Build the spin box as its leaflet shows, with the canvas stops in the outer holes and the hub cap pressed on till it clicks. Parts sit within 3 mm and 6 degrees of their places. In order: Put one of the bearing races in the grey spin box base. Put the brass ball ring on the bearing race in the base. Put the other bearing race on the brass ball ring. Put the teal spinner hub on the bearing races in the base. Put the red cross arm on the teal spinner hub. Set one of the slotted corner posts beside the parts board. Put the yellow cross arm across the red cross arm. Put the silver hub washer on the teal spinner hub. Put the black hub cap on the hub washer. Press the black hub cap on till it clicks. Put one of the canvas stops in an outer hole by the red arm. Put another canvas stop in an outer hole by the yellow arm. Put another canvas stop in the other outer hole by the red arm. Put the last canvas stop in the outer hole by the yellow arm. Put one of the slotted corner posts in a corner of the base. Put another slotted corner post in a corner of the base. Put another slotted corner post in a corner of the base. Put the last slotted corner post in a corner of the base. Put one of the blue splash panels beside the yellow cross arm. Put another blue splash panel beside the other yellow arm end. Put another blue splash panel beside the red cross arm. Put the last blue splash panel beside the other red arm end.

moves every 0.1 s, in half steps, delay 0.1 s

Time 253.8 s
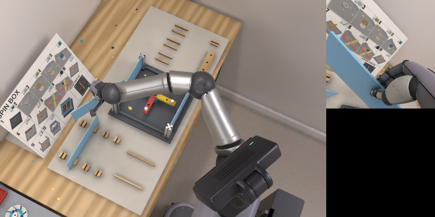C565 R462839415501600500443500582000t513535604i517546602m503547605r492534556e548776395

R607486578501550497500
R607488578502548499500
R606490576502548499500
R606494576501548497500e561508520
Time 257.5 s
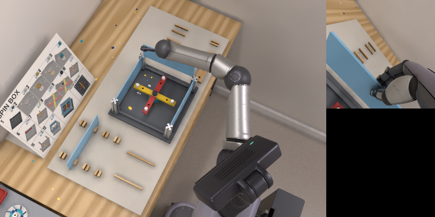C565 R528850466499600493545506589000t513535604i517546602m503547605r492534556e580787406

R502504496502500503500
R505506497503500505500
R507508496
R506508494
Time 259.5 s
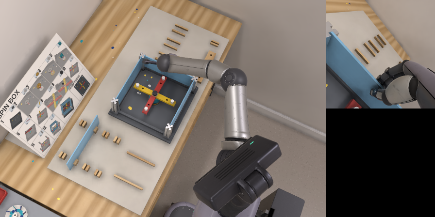C565 R529871465495600496544506589000t513535604i517546602m503547605r492534556e579793408

Rt500507497m500498501
Rt500510495m500496501
Rt501514493
Rt502518492m501495498
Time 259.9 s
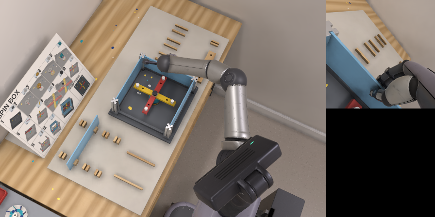C565 R529872465495600496544506589000t512534604i517546602m503547607r492534556e579793408

Rt501509497i500496498m501497499
Rt500499500i500499500m500500499
R499494498t500498500i500501500m499502499
Rt500497500i500502500m499503499
R499486498t500496500i500504500m499504500
R500472496t500491500i500510501m500510500
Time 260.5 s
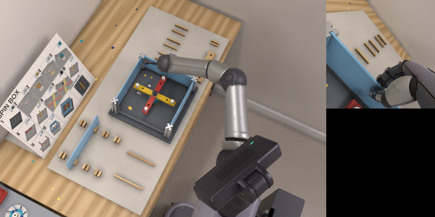C565 R529871465495600496544506589003t513532604i517548603m503548606r492534556e579793408

R494456490500496500500t500490500i501513502m501510499
R481438479500490500500t500492501i502510502m502507499
R460434461500480500500i502504502
R439438441502468499500i501499501e508478493
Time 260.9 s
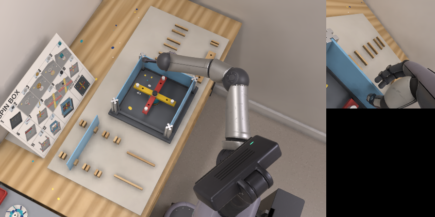C565 R528866464495600495543506590024t512522604i518560604m504558605r492534556e580791408

R423452425502460499500t500499500i501497500m501500500e499480494
R413464417503456501500
R409476414503454501500i500499500
R408486413503452501500
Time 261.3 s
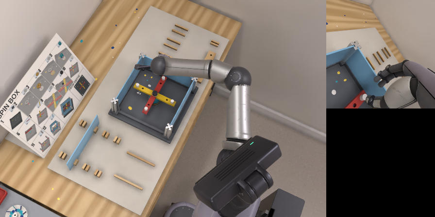C565 R517857454496600496524505597026t512520605i520558605m505559605r492534556e581788407

R410494412502452499500
R410498412502452499500
R411502413502452499500e451486492
R411504413500452500500
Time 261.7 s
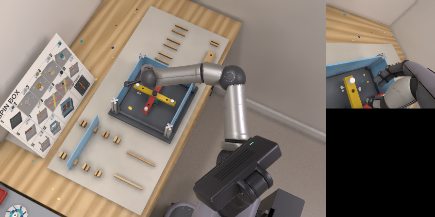C565 R502856440497600496497504600026t512520605i520558605m505559605r492534556e574783405

R411506413501452502500
R410508412501452502500
R410510412503454501500
R410512412503454501500e435498481
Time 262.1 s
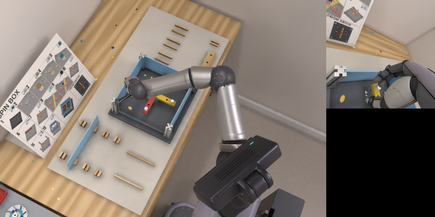C565 R487857426499600497471503596026t512520605i520558605m505559605r492534556e565781403

R408512413503454501500e434502479
R410512412501452502500e434508479
R410512412500452500500e434508474
R410514412500452500500e433512473
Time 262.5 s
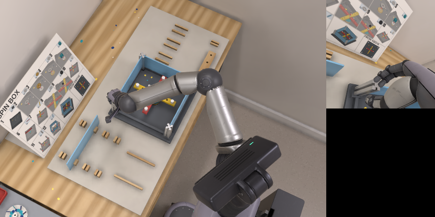C565 R472859412500600498447501585026t512520605i520558605m505559605r492534556e553781400

R411516413503452501500e430516469
R411518413503452501500e431520467
R412522415503454501500e432524464
R415526416501456502500e434530463
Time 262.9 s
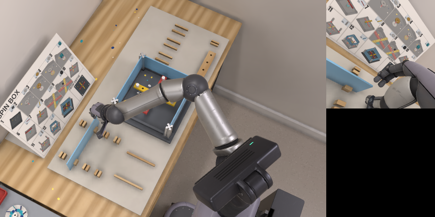C565 R458862399501600499426501567026t512520605i520558605m505559605r492534556e542783395

R426528427501462502500e443532467
R445530442501470502500
R463526461501480502500
hold
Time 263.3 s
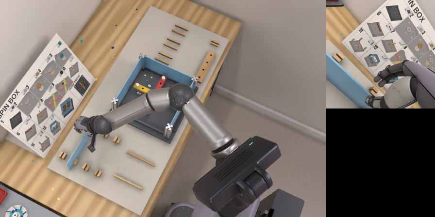C565 R445866387501600500413501549026t512520605i520558605m505559605r492534556e532788389

hold
hold
hold
hold
hold
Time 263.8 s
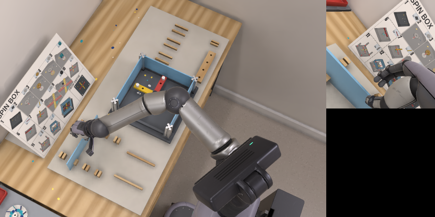C565 R443869384500600500411500545026t512520605i520558605m505559605r492534556e529790388

hold
R503498498
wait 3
R502510499t500501500m500499500
R503524501502500499500t501506499i500497499m500497499r500500499
